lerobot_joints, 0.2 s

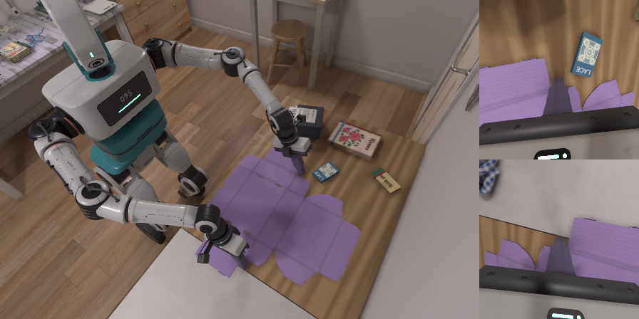R joints 87 16 -101 46 -95 63 -57, 707 -176 795, 35 0 -94, -94 -2 -35, 0. L joints 88 24 -101 52 -96 62 -57, 699 230 795, 35 1 -94, 94 2 35, 0. Torso joints 281. Base. Camera 923 -352 1728, -40 44 -81, 82 56 -10
{"right_j1.pos": 87.3, "right_j2.pos": 16.0, "right_j3.pos": -100.8, "right_j4.pos": 46.3, "right_j5.pos": -94.9, "right_j6.pos": 62.6, "right_j7.pos": -57.4, "right_grip.pos": 0, "left_j1.pos": 87.7, "left_j2.pos": 24.0, "left_j3.pos": -100.7, "left_j4.pos": 52.4, "left_j5.pos": -95.6, "left_j6.pos": 62.1, "left_j7.pos": -57.0, "left_grip.pos": 0, "t1.pos": 280.7, "forward.pos": 0.0, "left.pos": 0.0, "turn_left.pos": 0.0}

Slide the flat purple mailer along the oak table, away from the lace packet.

{"right_j1.pos": 86.9, "right_j2.pos": 15.5, "right_j3.pos": -100.8, "right_j4.pos": 45.2, "right_j5.pos": -94.6, "right_j6.pos": 62.6, "right_j7.pos": -58.1, "right_grip.pos": 0, "left_j1.pos": 87.4, "left_j2.pos": 23.6, "left_j3.pos": -100.7, "left_j4.pos": 51.6, "left_j5.pos": -95.3, "left_j6.pos": 62.1, "left_j7.pos": -57.5, "left_grip.pos": 0, "t1.pos": 280.3, "forward.pos": 0.0, "left.pos": 0.0, "turn_left.pos": 0.0}
